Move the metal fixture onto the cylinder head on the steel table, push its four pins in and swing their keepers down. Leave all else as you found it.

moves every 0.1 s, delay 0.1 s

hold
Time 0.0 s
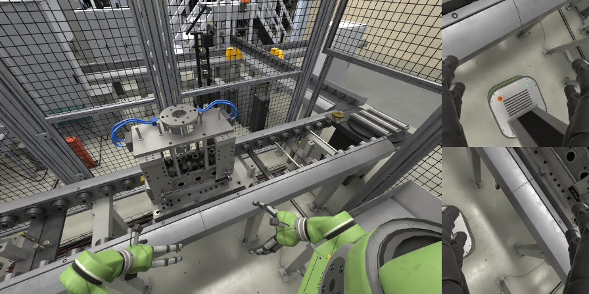C543 R529654308438571533517471594126t518426647i518574647m482574647r482426647e532644229 L446672295534584543594472481126t518574647i518426647m482426647r482574647e457651206 E487543

hold
Re501504502
Re502508503 Le499503502
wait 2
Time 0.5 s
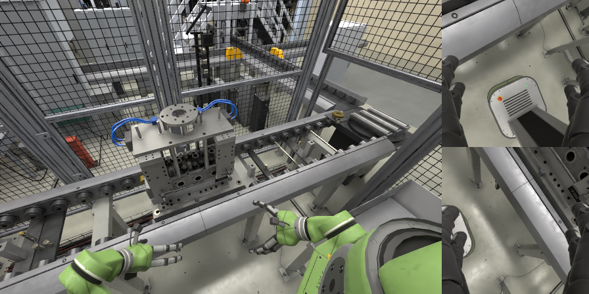C543 R529653308438571533517471594126t518426647i518574647m482574647r482426647e532645230 L446671296534584543594472481126t518574647i518426647m482426647r482574647e457651206 E487543

hold
hold
B502505496
B506515488
B512527478
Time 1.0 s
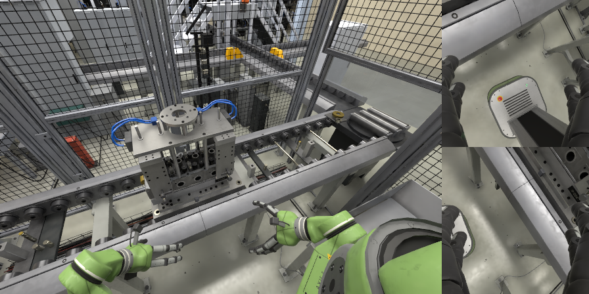C543 R529653308438571533517471594126t518426647i518574647m482574647r482426647e532645230 L446671296534584543594472481126t518574647i518426647m482426647r482574647e456651206 E487543

R495499500 L495501500 B517538470
B521547463
B524554458
B526558454
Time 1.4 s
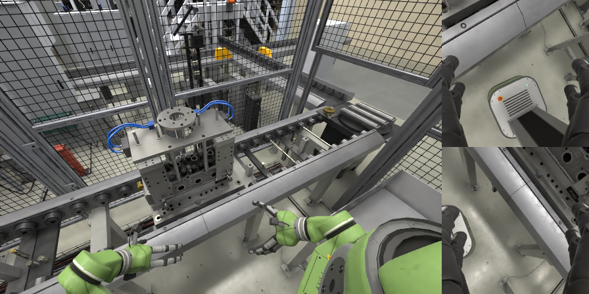C543 R528653308437571533517471594126t518426647i518574647m482574647r482426647e530645230 L445671295533584544594472481126t518574647i518426647m482426647r482574647e455651207 E487543

B528560451
B528560451
B526557453
B523552458
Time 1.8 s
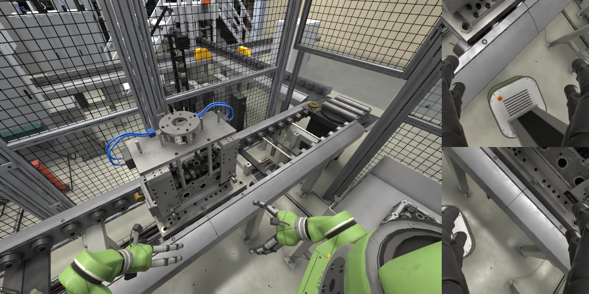C543 R530653308438571533517471594126t518426647i518574647m482574647r482426647e533645231 L446671296534583544594472481126t518574647i518426647m482426647r482574647e457651207 E487543

B520545464
B516536471
B511525480
B506513490
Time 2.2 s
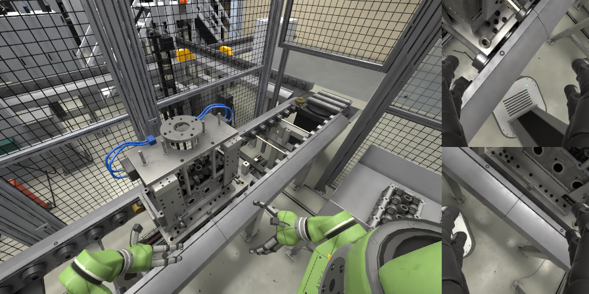C543 R530653308438571533517471594126t518426647i518574647m482574647r482426647e534645230 L447671295534583543594472481126t518574647i518426647m482426647r482574647e459651206 E487543

hold
hold
hold
hold
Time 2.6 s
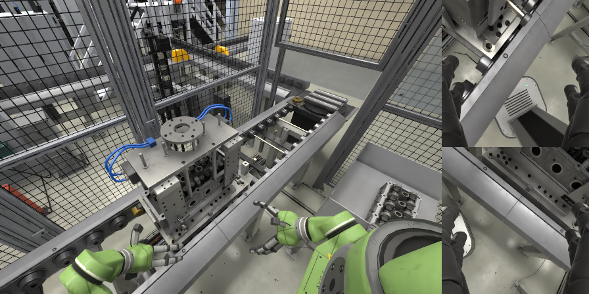C543 R530653308438571533517471594126t518426647i518574647m482574647r482426647e533645230 L447671295534584543594472481126t518574647i518426647m482426647r482574647e457651206 E487543

hold
hold
hold
hold
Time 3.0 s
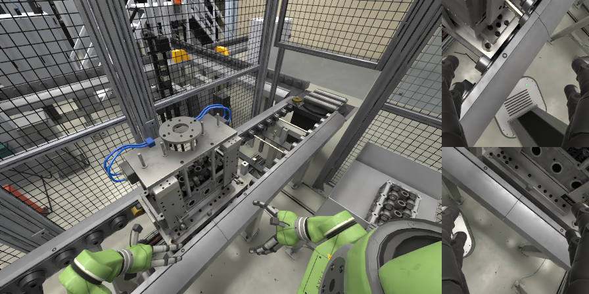C543 R529653308438571533517471594126t518426647i518574647m482574647r482426647e532645230 L446671295534584543594472481126t518574647i518426647m482426647r482574647e457651206 E487543

hold
hold
E503499
E509496
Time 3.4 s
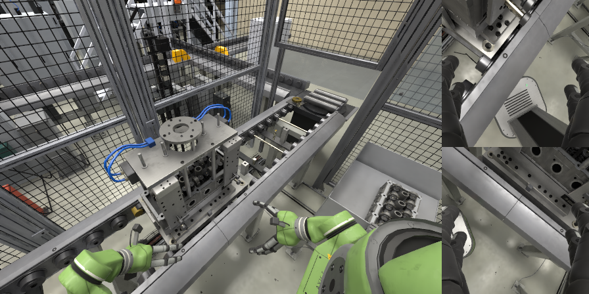C543 R529653308438571533517471594126t518426647i518574647m482574647r482426647e532645230 L446671295534584543594472481126t518574647i518426647m482426647r482574647e457651206 E487543

E513495
hold
hold
hold
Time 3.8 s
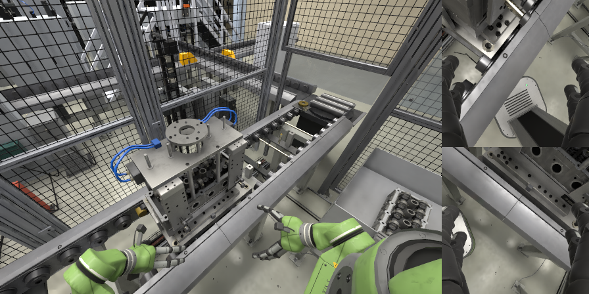C542 R533654306439571535521471593126t518426647i518574647m482574647r482426647e533646229 L449671297535584542593472477126t518574647i518426647m482426647r482574647e456651208 E489542

hold
hold
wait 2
R502500502501499496500t500504500i500496500m500496500r500504500 L493500503501499503500t500495500i500505500m500505500r500495500
R504500506503497492500t500510500i500490500m500490500r500510500 L485501508503498506500t500490500i500510500m500510500r500490500
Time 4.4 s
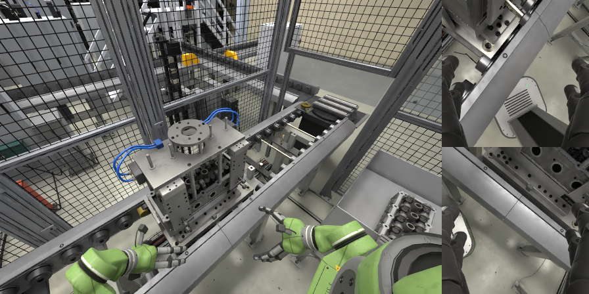C542 R533654306439571536521471593126t518426647i518574647m482574647r482426647e532646228 L449671298536584542593472477126t518574647i518426647m482426647r482574647e456651208 E489542

R507499512505495486500t500505502i500495502m500495502r500505502 L473502514505496510500t500488500i500512500m500512500r500488500
R510497517507493480500t500512503i500481504m500481504r500519504 L462503519506494515500t500490500i500511500m500511500r500489500
R513493524510491475500t500501499i500498499m500498499r500502499 L450502523508492520500t500493500i500511500m500511500r500489500
R513489529513491471500t500499498i500501498m500501498r500499498 L442500525509491523500t500495500i500511500m500511500r500489500
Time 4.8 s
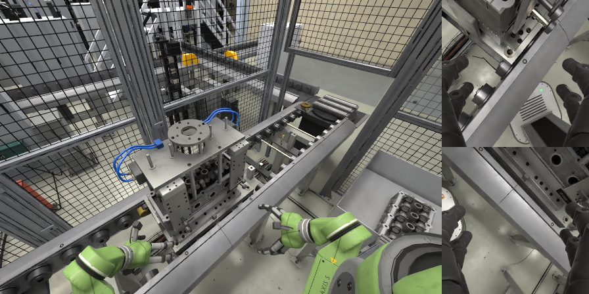C542 R536654311451579537509462592115t518434649i518565649m482565649r482435649e537646231 L439672303522585548597486480107t518561647i518439647m482439647r482561647e455652211 E489542

R512484533515491469500t500497498i500505497m500505497r500495497 L438497525510491524500t500495500i500511500m500511500r500489500
R511481535516490469500t500504501i500494501m500494501r500506501 L438496524510491524500t500494500i500511500m500511500r500489500e498498507
R510478537516490468500t500517502i500475502m500475502r500525502 L438495523511490525500t500493500i500511500m500511500r500489500
R508476538516491467500t500501499i500501499m500501499r500499499 L440494521512489525500t500492500i500511500m500511500r500489500
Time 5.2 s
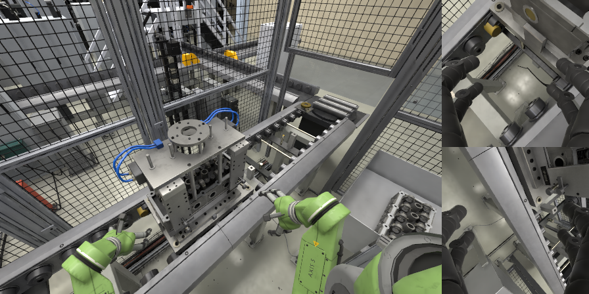C542 R542649325481585549476448582110t518436647i518562647m482562647r482438647e543647238 L413672314488580559598520492087t518554647i518452647m482452647r482548647e454653215 E489542

R507476537516491466500 L444494519513490524500t500491500i500512500m500512500r500488500
R507477536515492465500 L451494517514491522500t500491500i500512500m500512500r500488500
R507479533513493463500 L459494514515491519500t500491500i500512500m500512500r500488500
R507481531511493462500t500499500 L466494511516492517500t500491500i500505500m500505500r500495500
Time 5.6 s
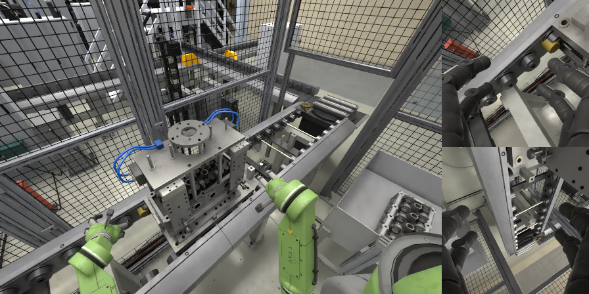C542 R547639341513574566441452565107t518438647i518561647m482561647r482439647e544647246 L388670323457560568586550511063t518544647i518465647m482465647r482535647e454653216 E489542

R507482528510493462500 L474492508517494515500t500488500i500505500m500505500r500495500
R507482525509494461500 L481491505518495513500t500495500r500498500
R507481522508494461500 L487487502519497512500t500494499i500513497m500513497r500487497
R507480520507494461500 L492483500519499511500t500497500i500501500m500501500r500499500
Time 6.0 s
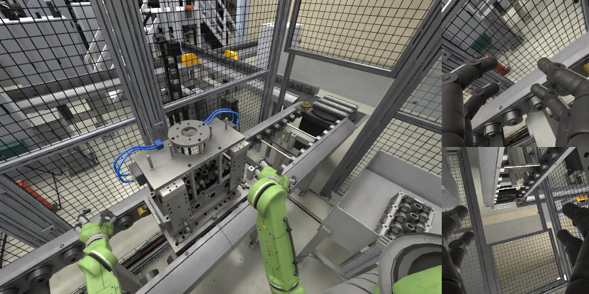C542 R550631354540549577417484554110t518437646i518563646m482563646r482437646e543648249 L376666327440533573572562532044t518532647i518472647m482472647r482528647e454653216 E489542

R506480518507494461500 L497479500519502509500t500495499i500504499m500504499r500495499
R504480517506494460500 L501475500519504508500t500497500i500495501m500495501r500505501
R502479516506494460500 L503471499519505508500
R501479515505494460500 L505467499518507509500
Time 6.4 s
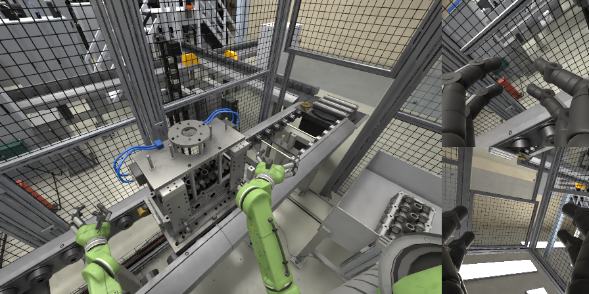C542 R552621363552516584416528546110t518437646i518563646m482563646r482437646e544650247 L374657328439504579565560547035t518528646i518477646m482477646r482523646e456653215 E489542

R499480513505493460500 L508463499516509508500
R498481511505492461500 L510459501514512508500i500499500m500499500
R498483509504492461500 L512456502512514507500
R497483508504492461500 L511456503510515507500
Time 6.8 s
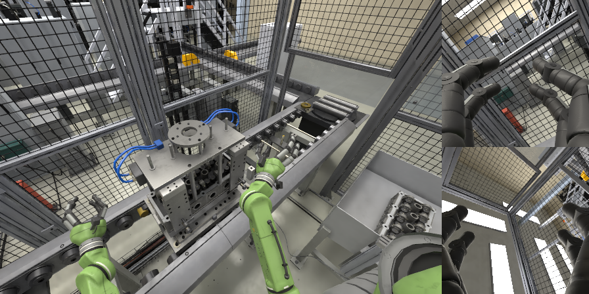C542 R551611369542482589439567543110t518437646i518563646m482563646r482437646e545651245 L377642328450479584564556552037t518527646i518474647m482474647r482526647e457653215 E489542

R496483506504491461500 L509455504507515506500
R495483504504490461500 L505454506504515505500
R495484500503489461500 L501456507500515503500
R494483497503489462500 L497459508497515500500
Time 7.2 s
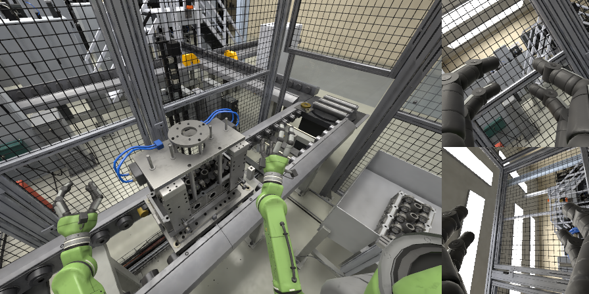C542 R548603372515460591479588542110t518437646i518563646m482563646r482437646e545651242 L381623331471467590569557544038t518527646i518473647m482473647r482526647e454653220 E489542

R493482494504489462500 L492462509494514496500
R491481493504489462500 L488464511492514493500
R489483492503489462500 L488469514489515490500
R488485492502488461500 L489473517486517486500
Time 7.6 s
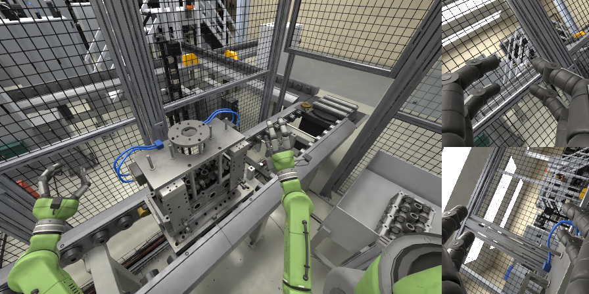C542 R543595371478458588521586547110t518437646i518563646m482563646r482437646e545652246 L379607336489474596578557524038t518527646i518473647m482473647r482527647e442653231 E489542

R488487493502488461500 L494476519484519483500
R488488494502489462500 L500478520481522482500
R488488496501491463500 L509479519478525483500
R489487498501492464500 L515478515477527485500
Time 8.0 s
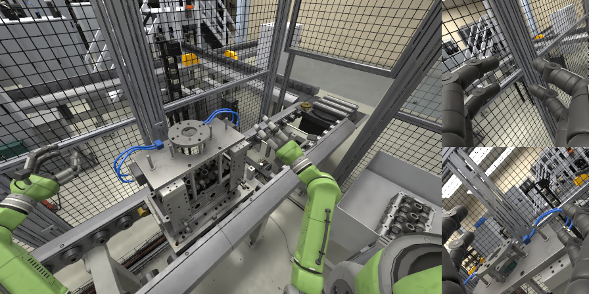C542 R536590368445476580555562556110t518437646i518563646m482563646r482437646e549649258 L377598344513496599591540490038t518527646i518473647m482473647r482527647e421645245 E489542

R491485500501493464500 L521475510475529488500
R493482501501494465500 L524473505475530491500
R496481502502496468500 L522471500478527496500
R499481502502498472500 L517471497482524500500
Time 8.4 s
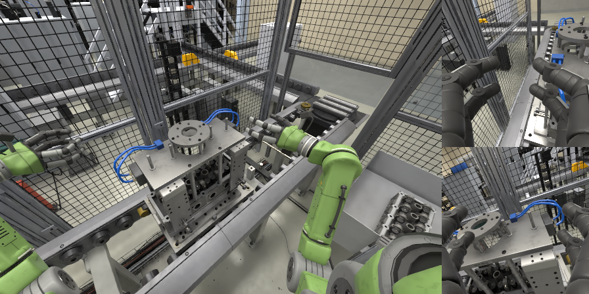C542 R531585368433506574573527563110t518437646i518563646m482563646r482437646e556641276 L386589348552522583583512445038t518527646i518473647m482473647r482527647e400626261 E489542

R500484501502499479500 L511476496488517502500
R501488500501500486500 L507482497493511503500
R501493499 L504491497496505502500
R501497498500500498500
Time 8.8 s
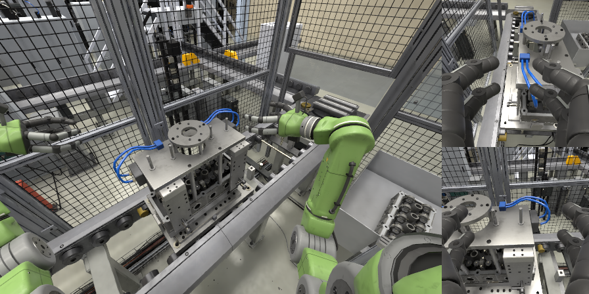C542 R531580369437525574576502565110t518437646i518563646m482563646r482437646e559631287 L391580347570536562566501425038t518527646i518473647m482473647r482527647e392608271 E489542

hold
hold
hold
L501499499
hold
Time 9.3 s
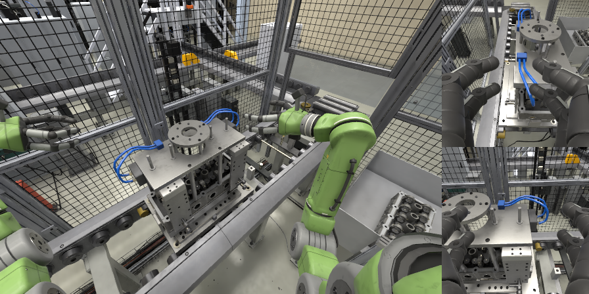C542 R531579369438526574576500565110t518437646i518563646m482563646r482437646e559631288 L391579347571537560565500424038t518527646i518473647m482473647r482527647e392606272 E489542

R501499498 L502498498
hold
hold
L501499498
hold
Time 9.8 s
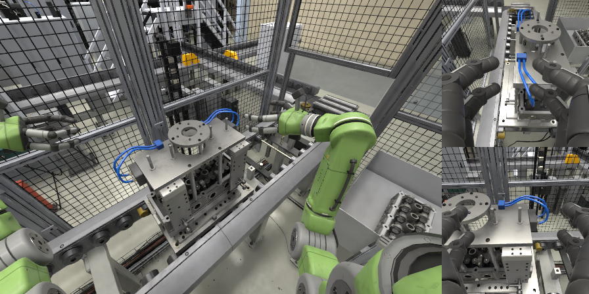C542 R531579369438526574576500565110t518437646i518563646m482563646r482437646e559631288 L391579346571537560565500424038t518527646i518473647m482473647r482527647e392606272 E489542

R501501499 L501500499
R501504499e500505500 L501504499e500504501
R502509498e500510501 L501509499e500510501
R501515498e500516501 L501515498e500515501
R501520499e499520500 L501519499e500519501
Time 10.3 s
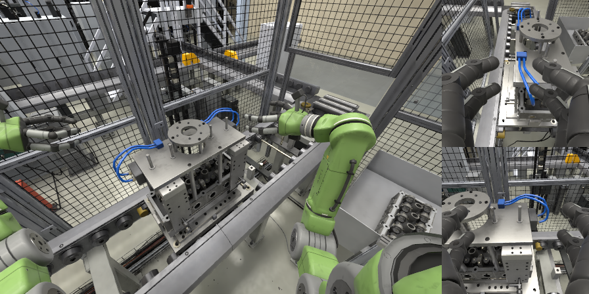C542 R531579369438526574576500565110t518437646i518563646m482563646r482437646e559631288 L391579347571537560565500424038t518527646i518473647m482473647r482527647e392606272 E489542

R501524499e499523498 L501524499e501523500
R501525499e499524498 L501524499e501523500
R501524499e499523499 L501523498e501522500
R501520499e500521501 L501520498e500520501
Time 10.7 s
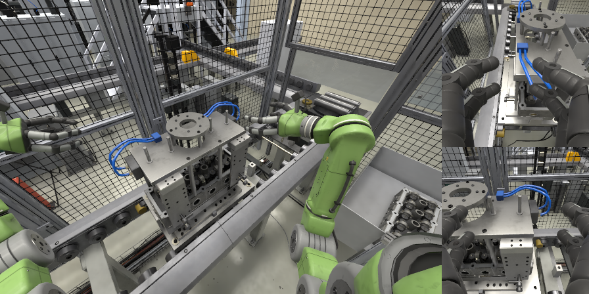C542 R531581369438526574576500565110t518437646i518563646m482563646r482437646e559632287 L391581347571537560565500424038t518527646i518473647m482473647r482527647e392607271 E489542

R501519499e500520501 L501519499e499520501
R501520499e500521501 L501520499e500520502
R501522499e499522500 L501521499e500521501
R501520499e500521500 L501520499e500520501
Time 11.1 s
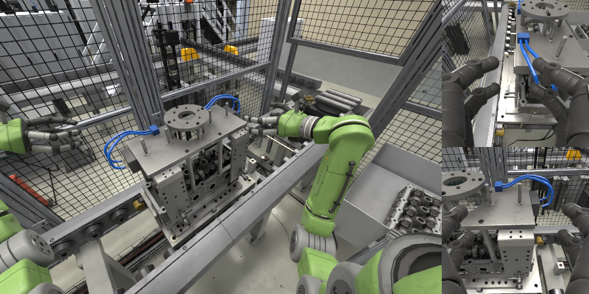C542 R531581369438526574576500565110t518437646i518563646m482563646r482437646e559632287 L391581347571537560565500424038t518527646i518473647m482473647r482527647e392607271 E489542

R501519498e500520501 L501518499e500519501
R501520498e500521501 L501520498e500520501
R501520499e500521501 L501520498e500521501
R501520499e500521501 L501520499e500521501
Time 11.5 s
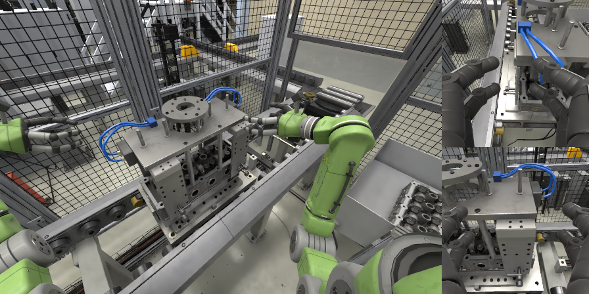C542 R531581369438526574576500565110t518437646i518563646m482563646r482437646e559632287 L391581347571537560565500424038t518527646i518473647m482473647r482527647e392607271 E489542

R501521499e500521500 L501520499e500521501
R501521499e500521500 L501520499e500521501
R501520499e500521501 L501520499e500520501
R501520499e500521501 L501520499e500520501
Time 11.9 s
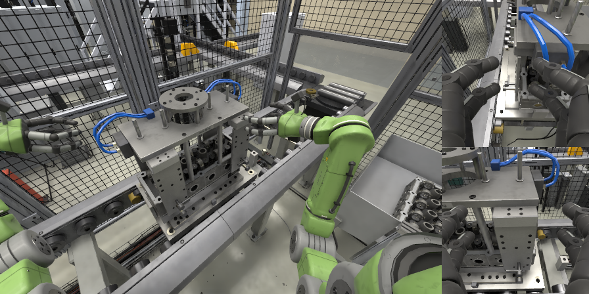C542 R531581369438526574576500565110t518437646i518563646m482563646r482437646e559632287 L391581347571537560565500424038t518527646i518473647m482473647r482527647e392607271 E489542

R501520499e500521501 L501520498e500520501
R501520499e500521500 L501519498e500520501
R501519499e500520500 L501519499e500520501
R501518499e500519501 L501518499e500519502
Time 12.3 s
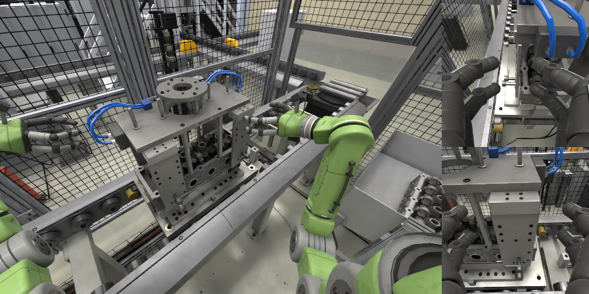C542 R531581369438526574576500565110t518437646i518563646m482563646r482437646e559632287 L391581346571537560565500424038t518527646i518473647m482473647r482527647e392607271 E489542

R501515499e501517504 L501514499e499516502
R500510499e501513505 L501509499e498512502
hold
R501500498
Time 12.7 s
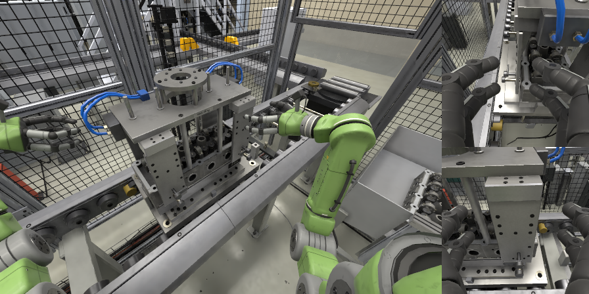C542 R531579369438526574576500565110t518437646i518563646m482563646r482437646e559631288 L391579347571537560565500424038t518527646i518473647m482473647r482527647e392606272 E489542

hold
hold
hold
R498502503 L507503503
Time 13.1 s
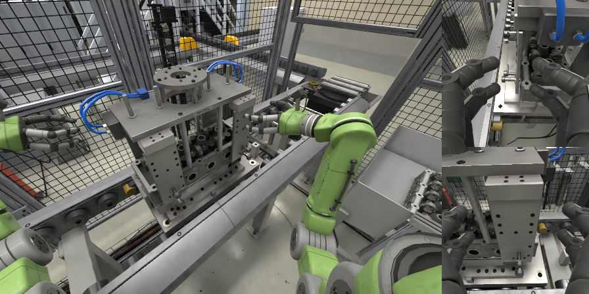C542 R531579369438526574576500565110t518437646i518563646m482563646r482437646e559631289 L391579347571537560565500424038t518527646i518473647m482473647r482527647e392606272 E489542

R494504507 L514507507
R489507513 L524512514
R485509517 L532515519
R482510520501500500500 L536518522
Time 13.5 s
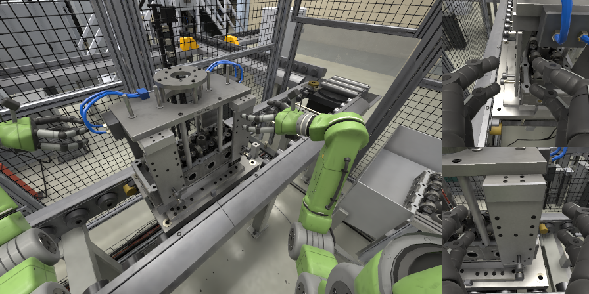C542 R528581372437526574576500565110t518437646i518563646m482563646r482437646e558631289 L396582350571537560565500424038t518527646i518473647m482473647r482527647e395609273 E489542

R482510521 L535517522
R482509520 L531515520
R483507518 L526512518
R485506516 L522510516
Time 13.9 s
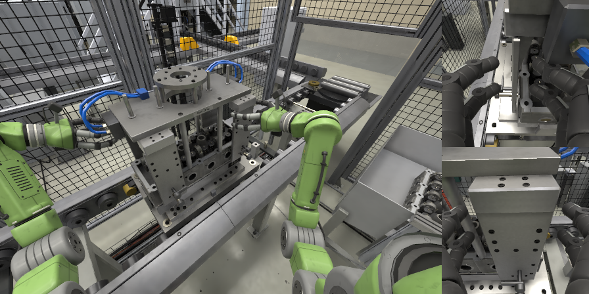C542 R520585381437526573576500565110t518437646i518563646m482563646r482437646e553632291 L410589359571538560565500424038t518527646i518473647m482473647r482527647e404615277 E489542

R488505515 L519508514
R491505511500500500500 L515506510500500500500
R495502507 L510503506
R498500502 L506501502
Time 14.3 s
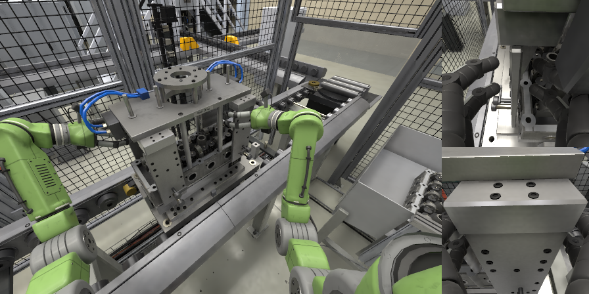C542 R514588388437526573576500565110t518437646i518563646m482563646r482437646e550631293 L418593365571537560564500424038t518527646i518473647m482473647r482527647e409618279 E489542

R500500500
hold
hold
Rt500507500i500494500m500494500r500506500 Lt500495500i500505500m500505500r500495500
Rt500513500i500488500m500488500r500512500
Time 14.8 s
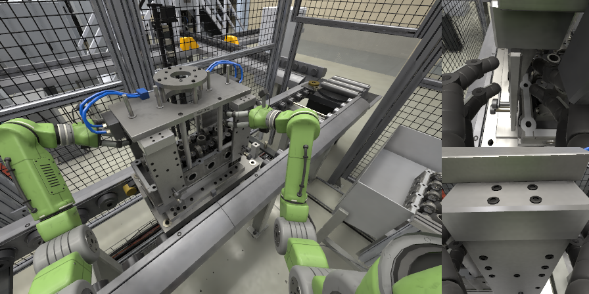C542 R514588389437526573576500565110t518437646i518563646m482563646r482437646e549631294 L419594366571537560564500424038t518527646i518473647m482473647r482527647e410618279 E489542

Rt500512500i500487500m500487500r500513500 Lt500495500i500505500m500505500r500495500
Rt500508500i500487500m500487500r500513500 Lt500495500i500505500m500505500r500495500
Ri500487500m500487500r500513500 Lt500495500i500505500m500505500r500495500
Rt500503500i500487500m500487500r500513500 L501499500t500495500i500505500m500505500r500495500
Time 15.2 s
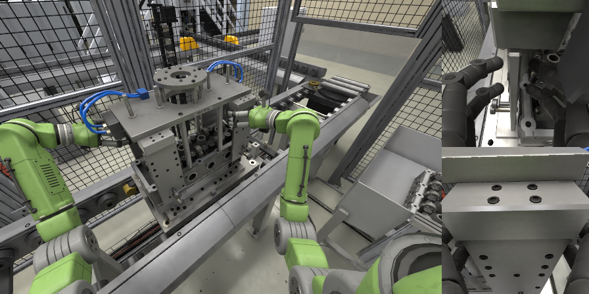C542 R514588389437526574576500565084t518450647i518550646m482550646r482450646e549631294 L419594366571537560565500424027t518521646i518479647m482479647r482521647e410618279 E489542

Rt500505500i500493500m500500501r500512500 Lt500495500i500505500m500505500r500495500
Rt500501500i500493500m500492500r500508500 Lt500495500i500505500m500505500r500495500
Rt500513500i500478497m500475497r500524497 Lt500495500i500505500m500505500r500495500
Rt500524498i500462491m500458490r500537491 Lt500495500i500505500m500505500r500495500
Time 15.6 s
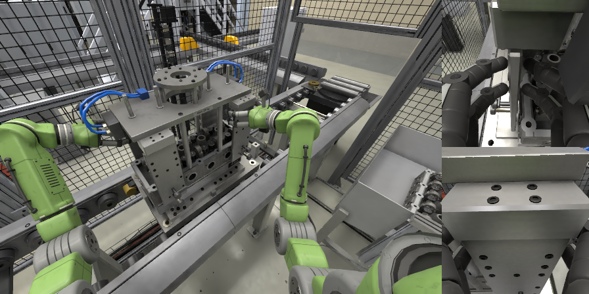C542 R514588389437526574576500565076t518451646i518543646m482546647r482457646e549631294 L419594366571537560565500424015t518515647i518484647m482484647r482515647e410618279 E489542

Rt500527497i500461490m500459489r500540490 Lt500495500i500505500m500505500r500495500
Ri500465492 Lt500495500i500500499m500500499r500495500
Ri500468494m500464492r500536492 Lt500495498i500508497m500508497r500493497
R501499498t500523498i500468494 Lt500486492i500522489m500522489r500479489
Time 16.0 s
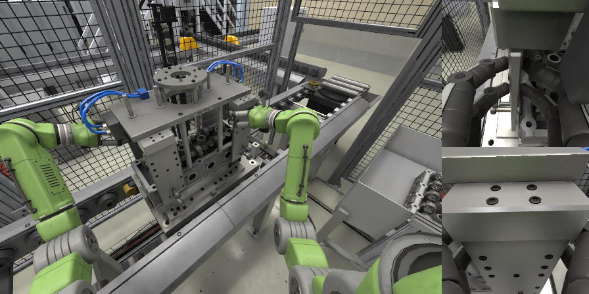C542 R514588389438526574576500565066t518455646i518536644m482538644r482461644e549631294 L419594366571537560565500424008t518511647i518487647m482487647r482511647e410618279 E489542

Lt500477486i500535479m500535479r500467479
Lt500475485i500537477m500537477r500465477
hold
Li500535478m500535478
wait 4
L501498498
hold
hold
R501497498 L501497498
R501496497501499500500 L501495497500500501500
R501492497502499500500 L501492497501500501500
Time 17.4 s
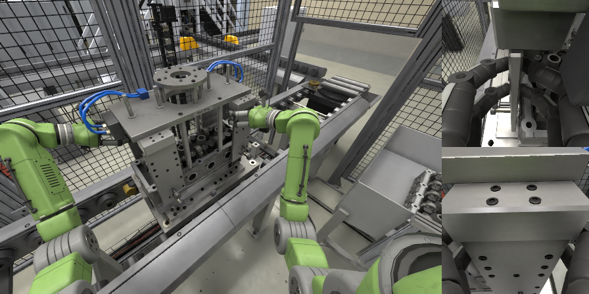C542 R514588388438527574576500565066t519455646i518536644m482538644r482461644e549631294 L419594366571537560565500424004t518509646i518489646m482489646r482510646e410618279 E489542

R501488496503499499500 L502489497
R500483495504499499500 L503485496502500500500
R500479494506499498500i500466493m500464492r500537492 L503481495503500500500
R500474493507499498500 L504476494503500501500
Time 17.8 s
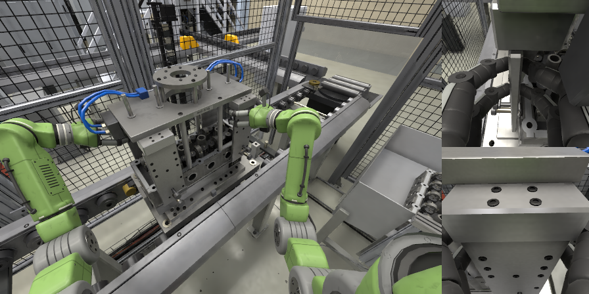C543 R514587387438526574576498565066t518455646i518536644m482538644r482461644e549631292 L419593365571536560565501424004t518510646i518489646m482490646r482510646e410618277 E489542

R500471492506499497500 L505472493504500501500
R501468489506499497500 L506469491
R500465486507499496500 L506468489504500501500
R500464484 L506467487504500501500
